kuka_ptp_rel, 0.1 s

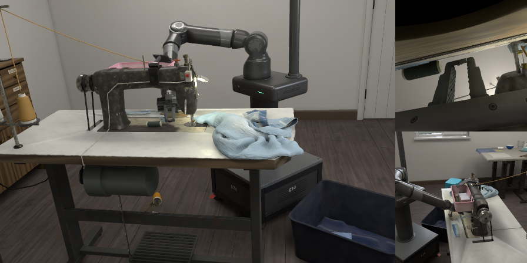R joints 47 76 61 107 59 7 34, 692 155 782, 46 78 -43, -86 51 0, 20. Camera 1396 1532 1321, -48 -79 -37, -83 55 -8

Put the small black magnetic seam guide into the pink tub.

PTP_REL {A1 2.07, A2 -1.04, A3 -0.83, A4 1.49, A5 -0.49, A6 1.48, A7 -0.09}
GRIP(17.8)
